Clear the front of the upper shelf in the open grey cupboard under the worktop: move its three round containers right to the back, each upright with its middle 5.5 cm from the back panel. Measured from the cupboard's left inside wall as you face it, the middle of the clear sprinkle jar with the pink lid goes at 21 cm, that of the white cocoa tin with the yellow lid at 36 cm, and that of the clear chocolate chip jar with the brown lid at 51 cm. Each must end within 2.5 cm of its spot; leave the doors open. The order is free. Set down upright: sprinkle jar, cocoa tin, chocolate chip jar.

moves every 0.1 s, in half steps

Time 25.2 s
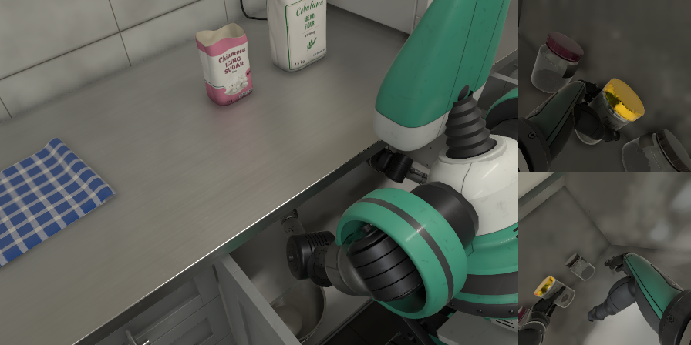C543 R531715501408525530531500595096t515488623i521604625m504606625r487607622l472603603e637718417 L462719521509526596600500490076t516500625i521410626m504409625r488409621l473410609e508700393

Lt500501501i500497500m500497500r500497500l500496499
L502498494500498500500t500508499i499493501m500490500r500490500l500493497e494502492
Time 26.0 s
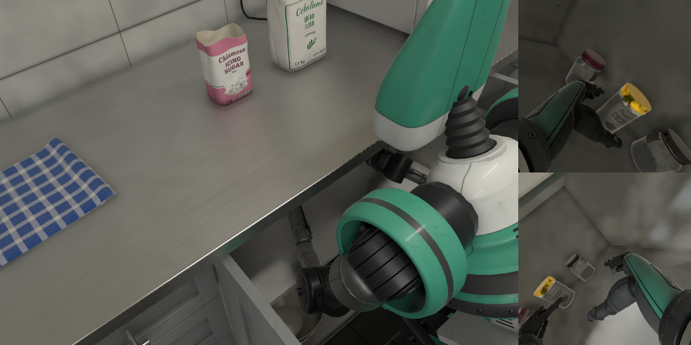C543 R530715501408526531532500595096t515488623i521604625m504606625r487607622l472603603e637718417 L467718503493526596600500507096t516512623i521396625m504394625r488393622l472396602e511710378

Re503498505 L528486396e505534403
R501500498501504498500e504500508 L530488395e487526393
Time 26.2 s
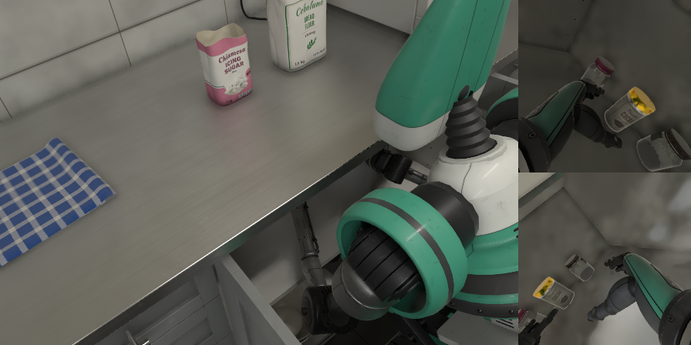C543 R531715501409526532533500594096t515488623i521604625m504606625r487607622l472603603e637718417 L470717492490527596600500510096t516512623i521396625m504394625r488393622l472396602e513714369

Re502498510 L534490396502504501500e496520388
R500500500500502500500 L539494400502506501500e515516393
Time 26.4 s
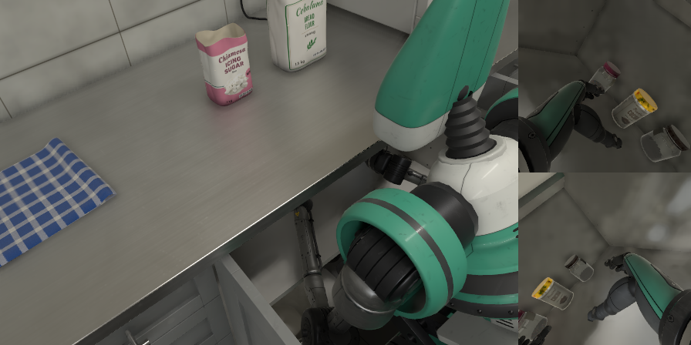C543 R531715501409526533534500594096t515488623i521604625m504606625r487607622l472603603e637718418 L474716482492526596600500508096t516512623i521396625m504394625r488393622l472396602e512716358

R500498500500502500500e500500503 L542492405502506501500e522510401
R500500500500502500500e499500502 L543494416t500501500e523504413
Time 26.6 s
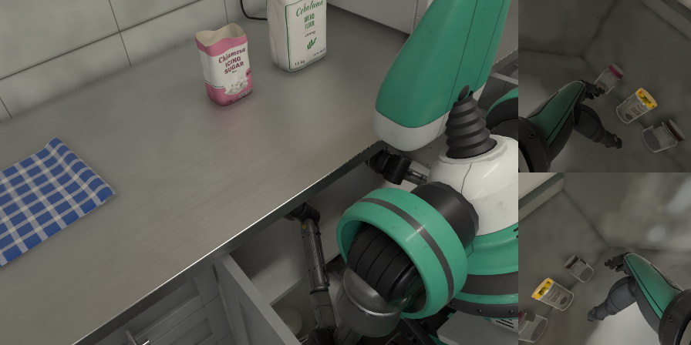C543 R531715501409526534535500594096t515488623i521604625m504606625r487607622l472603603e637718418 L478715472494526596600500506096t515512623i521396625m504394625r488393622l472396602e514717348

R500500500500502500500 L542498431e523500428
L532498449e521498450
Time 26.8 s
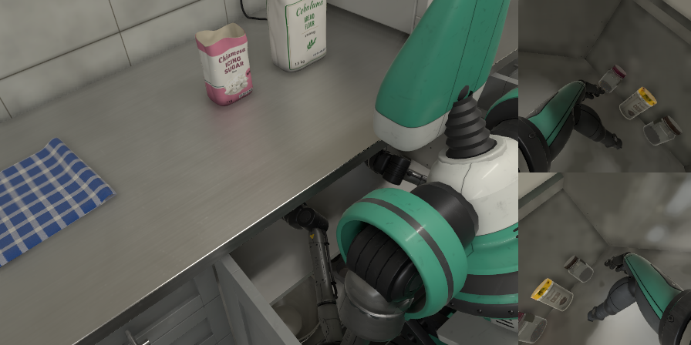C543 R531715501410526534535500594096t515488623i521604625m504606625r487607622l472603603e637718418 L482715466494526596600500506096t515513623i521396625m504394625r488393622l472396602e516717340

L517500473e512498473
Le504500493
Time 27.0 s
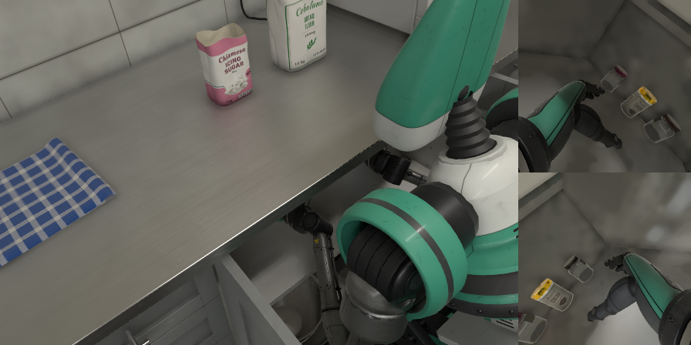C543 R531715501410526534535500594096t515488623i521604625m504606625r487607622l472603603e637718418 L484715464494526596600500506096t515513623i521396625m504394625r488393622l472396602e518717336

hold
L500498500500498500500
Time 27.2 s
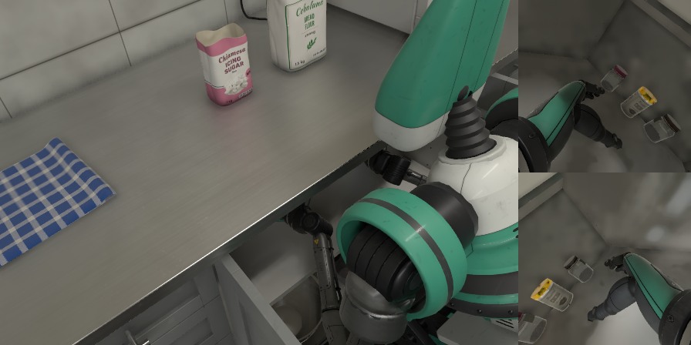C543 R531715501410526534535500594096t515488623i521604625m504606625r487607622l472603603e637718418 L484716464494526596600500506096t515513623i521396625m504394625r488393622l472396602e518717336

hold
hold
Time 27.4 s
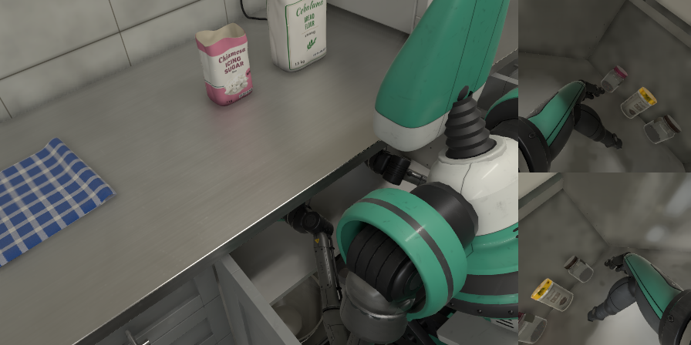C543 R531715501410526534535500594096t515488623i521604625m504606625r487607622l472603603e637718418 L484715464493526596600500507096t515513623i521396625m504394625r488393622l472396602e518717337

hold
hold
L500500500
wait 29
R495500496
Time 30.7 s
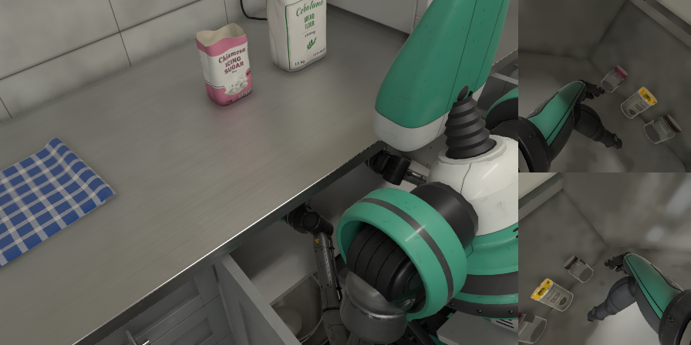C543 R531715501410526534535500594096t515488623i521604625m504606625r487607622l472603603e637718418 L484715464493526596600500507096t515513623i521396625m504394625r488393622l472396602e518717337

R492500494
R491498492
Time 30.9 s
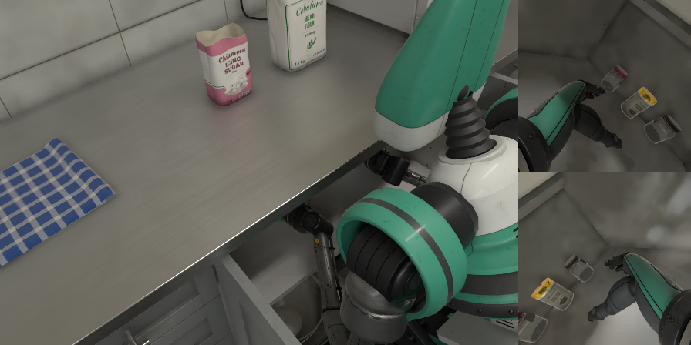C543 R530715500410526534535500594096t515488623i521604625m504606625r487607622l472603603e636718418 L484715464493526596600500507096t515513623i521396625m504394625r488393622l472396602e518717337

R492498494
hold
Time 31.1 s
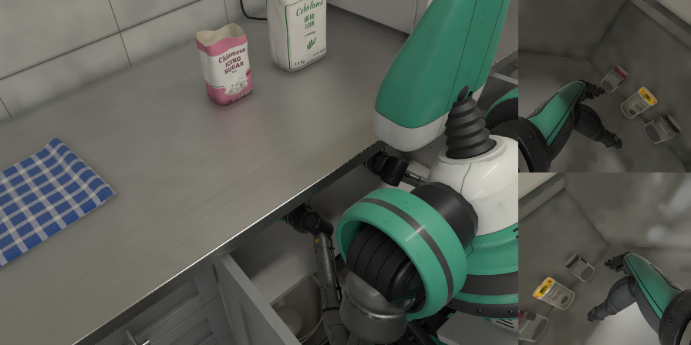C543 R529715499410526534535500594096t515488623i521604625m504606625r487607622l472603603e635718417 L484715464493526596600500507096t515513623i521396625m504394625r488393622l472396602e518717337

hold
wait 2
R500498497
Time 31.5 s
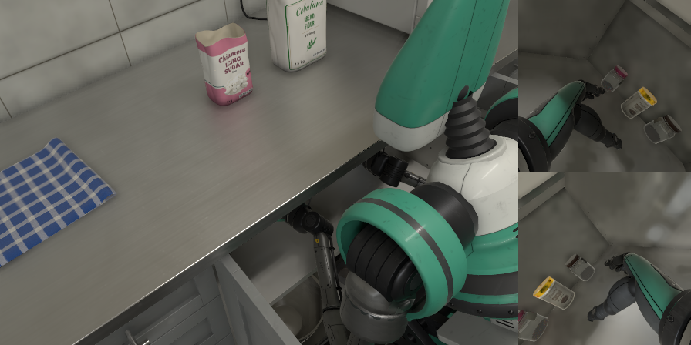C543 R529715499410526534535500594096t515488623i521604625m504606625r487607622l472603603e635718417 L484715464493526596600500507096t515513623i521396625m504394625r488393622l472396602e518717337

hold
hold
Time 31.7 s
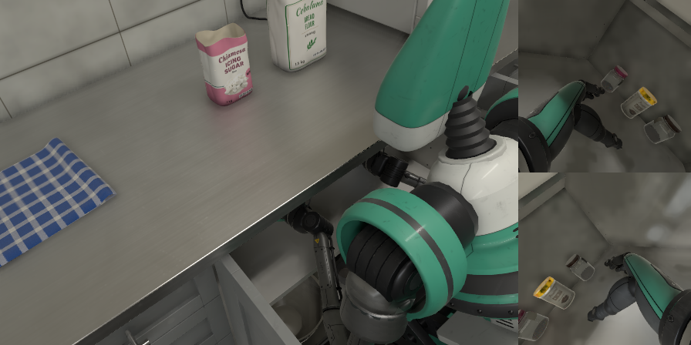C543 R529715499410526534535500594096t515488623i521604625m504606625r487607622l472603603e635718417 L484715464493526596600500507096t515513623i521396625m504394625r488393622l472396602e518717337

R500500500
hold
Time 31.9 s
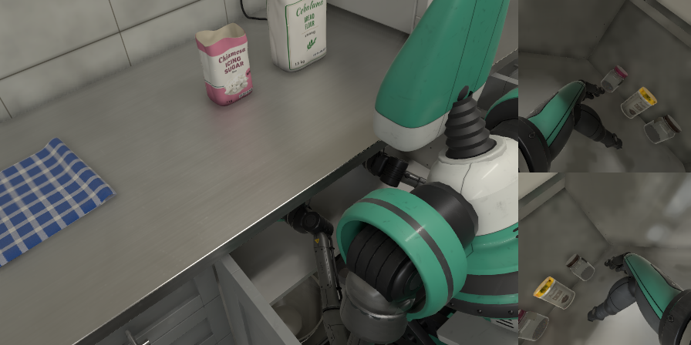C543 R529715499410526534535500594096t515488623i521604625m504606625r487607622l472603603e635718417 L484715464493526596600500507096t515513623i521396625m504394625r488393622l472396602e518717337

hold
hold
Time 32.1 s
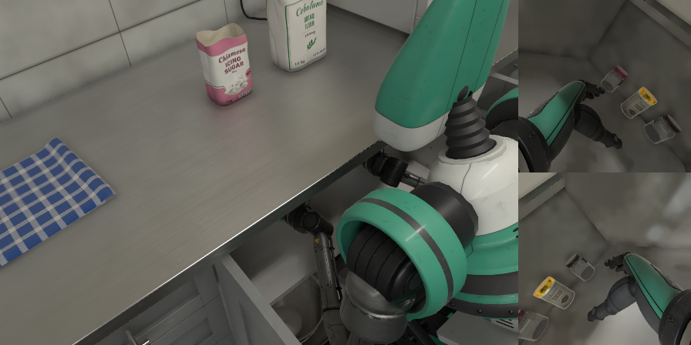C543 R529715499410526534535500594096t515488623i521604625m504606625r487607622l472603603e635718417 L484715464493526596600500507096t515513623i521396625m504394625r488393622l472396602e518717337

hold
hold
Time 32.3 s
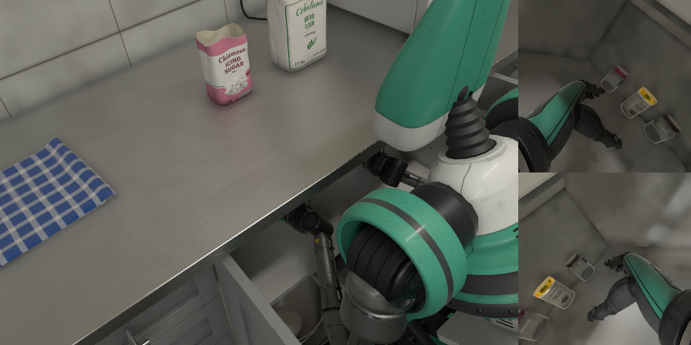C543 R529715499410526534535500594096t515488623i521604625m504606625r487607622l472603603e635718417 L484715464493526596600500507096t515513623i521396625m504394625r488393622l472396602e518717337

done
